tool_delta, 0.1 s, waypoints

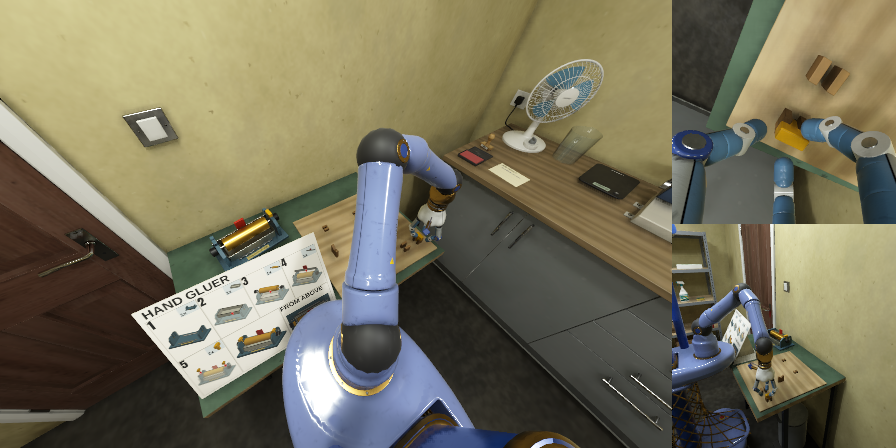R 322 681 510, 0 100 0, -52 0 85, 34, tips 0 -25 147, 22 13 147, -22 12 147. Base. Camera 748, 0 77 63, 100 0 0

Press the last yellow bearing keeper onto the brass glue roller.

R501500513499500499501t500501500i500500500m500501500 B500500500
